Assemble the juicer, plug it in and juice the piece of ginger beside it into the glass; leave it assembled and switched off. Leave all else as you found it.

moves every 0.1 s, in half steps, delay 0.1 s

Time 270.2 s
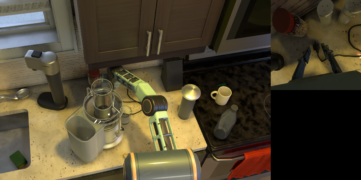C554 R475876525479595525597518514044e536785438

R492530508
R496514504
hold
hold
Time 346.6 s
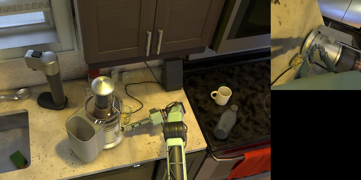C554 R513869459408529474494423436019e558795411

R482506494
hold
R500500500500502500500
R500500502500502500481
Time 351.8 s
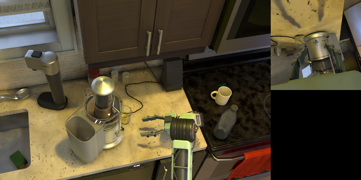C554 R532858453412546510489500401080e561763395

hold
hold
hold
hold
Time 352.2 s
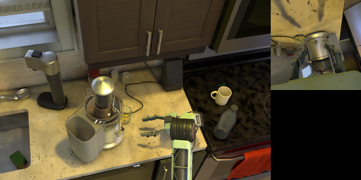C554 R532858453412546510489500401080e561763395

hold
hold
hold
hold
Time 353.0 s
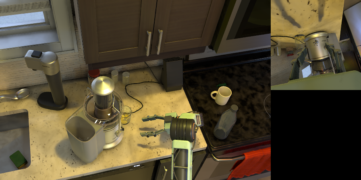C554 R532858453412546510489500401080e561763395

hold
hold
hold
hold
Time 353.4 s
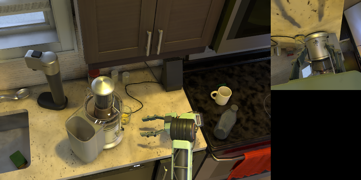C554 R532858453412546510489500401080e561763395

hold
hold
hold
hold
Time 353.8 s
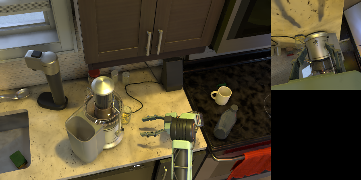C554 R532858453412546510489500401080e561763395

hold
hold
hold
hold
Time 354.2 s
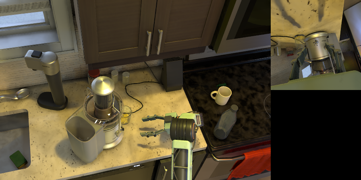C554 R532858453412546510489500401080e561763395

hold
hold
hold
hold
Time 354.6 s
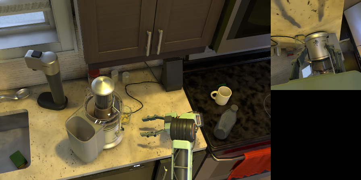C554 R532858453412546510489500401080e561763395

hold
hold
hold
hold
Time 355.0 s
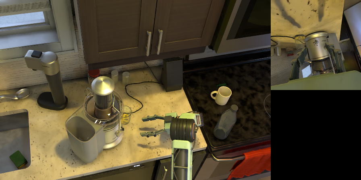C554 R532858453412546510489500401080e561763395

hold
hold
hold
hold
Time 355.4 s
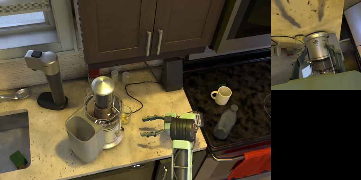C554 R532858453412546510489500401080e561763395

hold
hold
hold
hold
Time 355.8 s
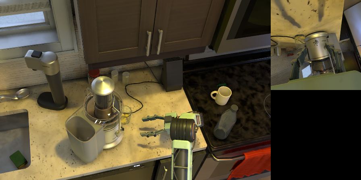C554 R532858453412546510489500401080e561763395

hold
hold
hold
hold
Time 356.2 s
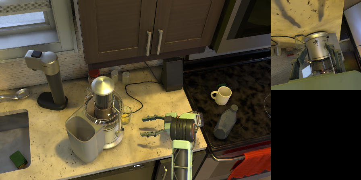C554 R532858453412546510489500401080e561763395

hold
hold
hold
hold
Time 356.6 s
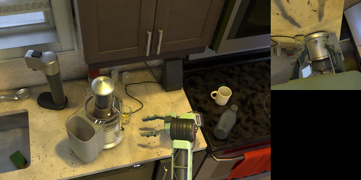C554 R532858453412546510489500401080e561763395

hold
hold
hold
hold
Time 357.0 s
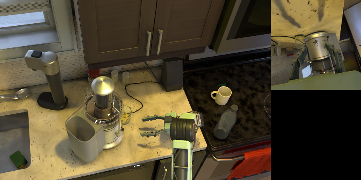C554 R532858453412546510489500401080e561763395

hold
hold
hold
hold
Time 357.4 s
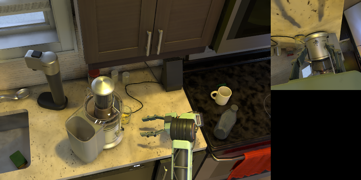C554 R532858453412546510489500401080e561763395

hold
hold
hold
hold
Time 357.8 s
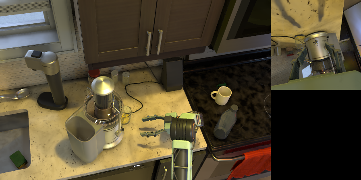C554 R532858453412546510489500401080e561763395

hold
hold
hold
hold
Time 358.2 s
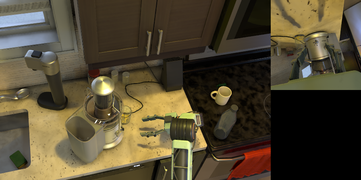C554 R532858453412546510489500401080e561763395

hold
hold
hold
hold
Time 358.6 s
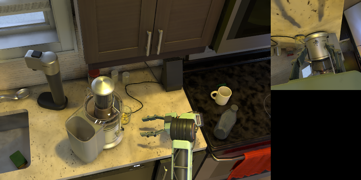C554 R532858453412546510489500401080e561763395

hold
hold
hold
hold
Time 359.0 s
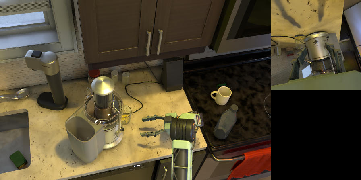C554 R532858453412546510489500401080e561763395

hold
hold
hold
hold
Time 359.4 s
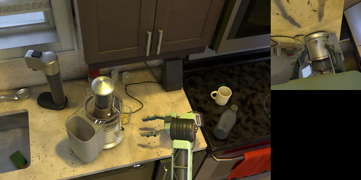C554 R532858453412546510489500401080e561763395

hold
hold
hold
hold
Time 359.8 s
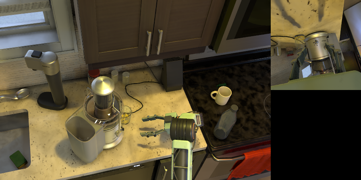C554 R532858453412546510489500401080e561763395

hold
hold
hold
hold
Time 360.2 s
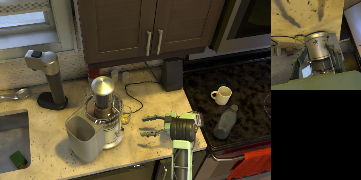C554 R532858453412546510489500401080e561763395

hold
hold
hold
hold
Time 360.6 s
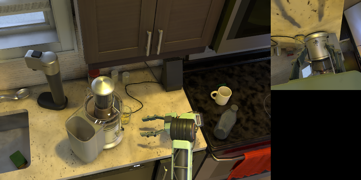C554 R532858453412546510489500401080e561763395

hold
hold
hold
hold
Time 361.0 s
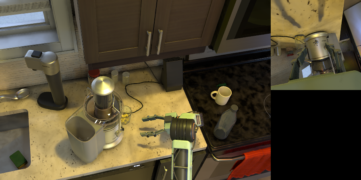C554 R532858453412546510489500401080e561763395

hold
hold
hold
hold
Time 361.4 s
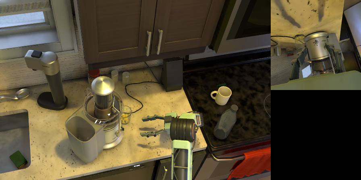C554 R532858453412546510489500401080e561763395

hold
hold
hold
hold
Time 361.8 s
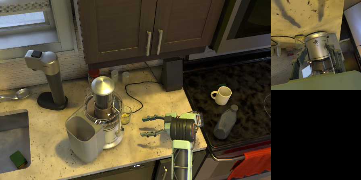C554 R532858453412546510489500401080e561763395

hold
hold
hold
hold
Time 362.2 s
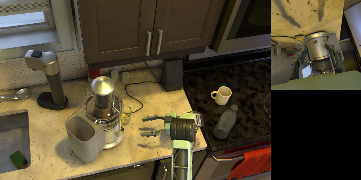C554 R532858453412546510489500401080e561763395

hold
hold
hold
hold
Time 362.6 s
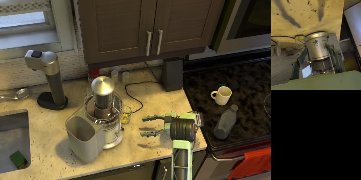C554 R532858453412546510489500401080e561763395

hold
hold
hold
hold
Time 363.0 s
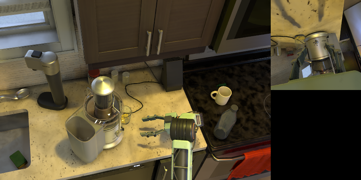C554 R532858453412546510489500401080e561763395

hold
hold
hold
hold
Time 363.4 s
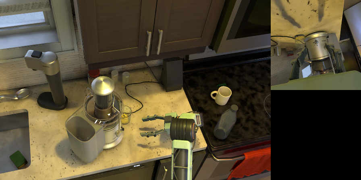C554 R532858453412546510489500401080e561763395

hold
hold
hold
hold
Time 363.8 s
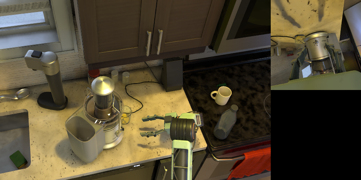C554 R532858453412546510489500401080e561763395

hold
hold
hold
hold
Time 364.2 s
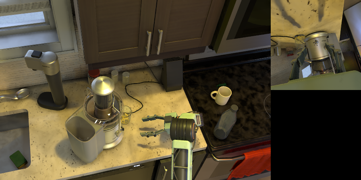C554 R532858453412546510489500401080e561763395

hold
hold
hold
hold
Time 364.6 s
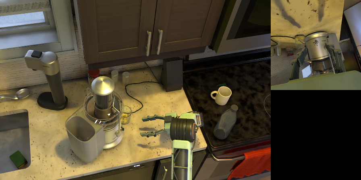C554 R532858453412546510489500401080e561763395

hold
hold
hold
hold
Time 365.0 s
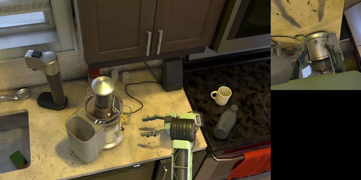C554 R532858453412546510489500401080e561763395

done
